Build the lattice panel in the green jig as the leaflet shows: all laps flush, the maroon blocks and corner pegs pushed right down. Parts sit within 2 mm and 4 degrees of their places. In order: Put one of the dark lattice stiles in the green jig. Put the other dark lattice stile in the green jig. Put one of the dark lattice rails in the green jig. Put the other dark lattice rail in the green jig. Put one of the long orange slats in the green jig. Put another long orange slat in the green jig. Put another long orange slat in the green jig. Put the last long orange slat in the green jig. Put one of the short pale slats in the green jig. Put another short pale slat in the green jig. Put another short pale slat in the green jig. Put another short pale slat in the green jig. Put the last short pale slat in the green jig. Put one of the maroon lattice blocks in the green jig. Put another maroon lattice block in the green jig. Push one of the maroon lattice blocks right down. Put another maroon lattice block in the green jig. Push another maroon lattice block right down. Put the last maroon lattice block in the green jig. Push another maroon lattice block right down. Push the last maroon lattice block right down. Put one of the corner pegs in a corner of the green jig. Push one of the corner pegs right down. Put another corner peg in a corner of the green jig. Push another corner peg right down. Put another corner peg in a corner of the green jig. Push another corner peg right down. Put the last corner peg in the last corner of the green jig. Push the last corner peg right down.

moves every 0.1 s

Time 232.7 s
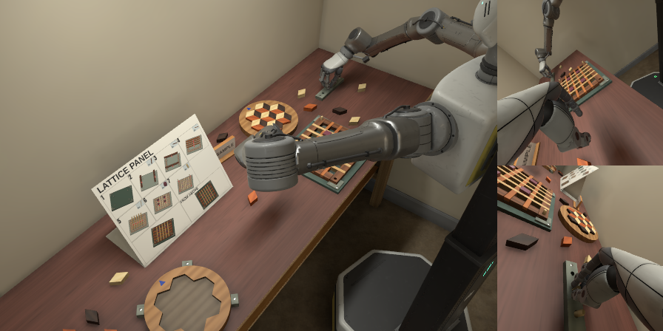C546 R589784649493600506407495463002t517540634i526558636m507558635r489544571e669692606 L524760486503600504438505422021t514475634i517423636m507453580r489457571e515655400

Rt501510497
Rt501508498r500500497
R502494499t500506498i499496499m500497499r500500497
R502488499t500505499r500500497
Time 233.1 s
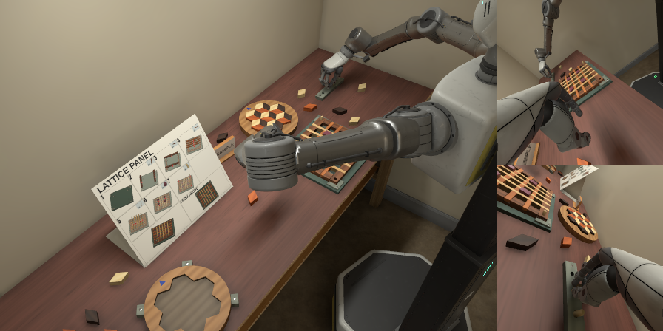C546 R589782649493600506407495463000t518544634i526560636m506558635r489544566e669692606 L524760486503600504437505422021t514475634i517423636m507453580r489457571e515655400

R501481499t500505499r500500497
R501477498r500501497
R499476494
R495478487
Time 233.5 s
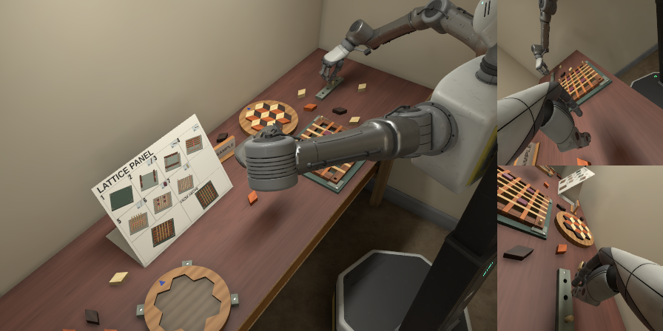C546 R588773647493600506407496463000t517544634i526560636m506558635r489545563e672683608 L524760486503600504437505422021t514475634i517423636m507453580r489457571e515655400

R489485475t500506498r500501499
R484492465
R480496457
R478498453
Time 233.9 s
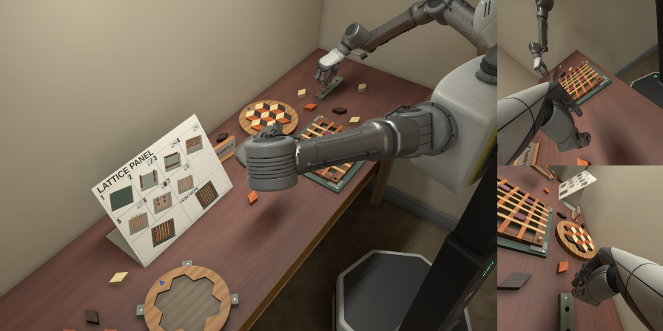C546 R580770631493600506407496463000t517544634i526560636m506558635r489545562e672675609 L524760486503600504438505422021t514475634i517423636m507453580r489457571e515655400

R478499452
R478499452
R478499452
R478499453
